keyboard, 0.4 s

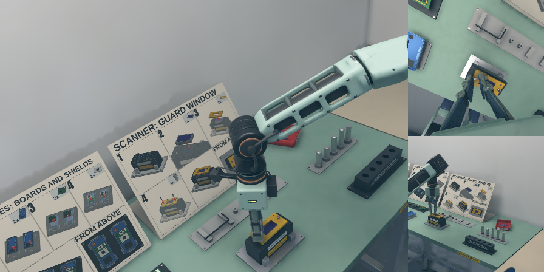R 16 695 566, 0 100 1, 12 -1 99, 16. Camera 793, -9 57 81, 99 16 0

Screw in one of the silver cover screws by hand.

> q51 l1
